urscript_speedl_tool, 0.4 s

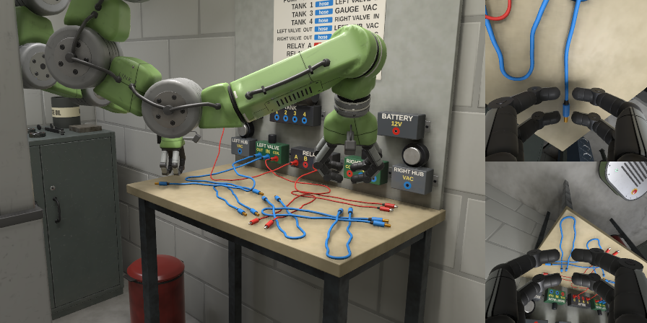R 199 216 848, 7 91 40, -98 0 19, 13, tips 18 -15 130, 18 14 130, -18 15 130, -18 -14 130. L -223 359 1432, 0 100 0, -10 0 -100, 14, tips 18 15 130, 18 -15 130, -18 -15 131, -18 15 130. Base. Camera 395, 0 21 98, 100 0 0

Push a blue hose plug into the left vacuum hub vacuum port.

speedl(in_tool([0.000, 0.000, 0.000, 0.00, 0.00, 0.00]), a=5) # right
rq_move(228) # right
set_thumb([0.000, 0.000, 0.000]) # right
set_index([0.000, 0.000, 0.000]) # right
set_middle([0.000, 0.000, 0.000]) # right
set_ring([0.000, 0.000, 0.000]) # right
speedl(in_tool([0.000, 0.005, 0.059, -0.02, 0.00, 0.02]), a=5) # left
rq_move(225) # left
set_thumb([0.000, 0.000, 0.000]) # left
set_index([0.000, 0.000, 0.000]) # left
set_middle([0.000, 0.000, 0.000]) # left
set_ring([0.000, 0.000, 0.000]) # left
set_base([0.000, 0.000, 0.000])
